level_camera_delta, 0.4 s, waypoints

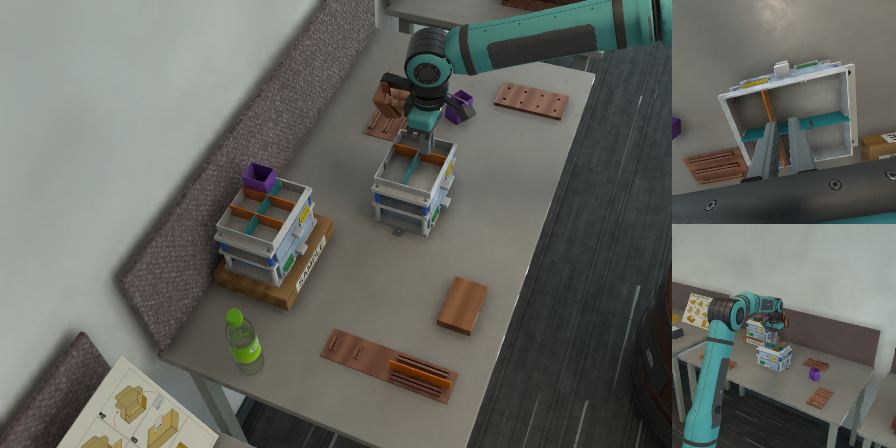R 106 1046 1018, 0 100 0, -42 0 -91, 12. Camera 1860, -6 78 62, 100 8 0

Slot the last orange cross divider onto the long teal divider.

R488500327500499500505
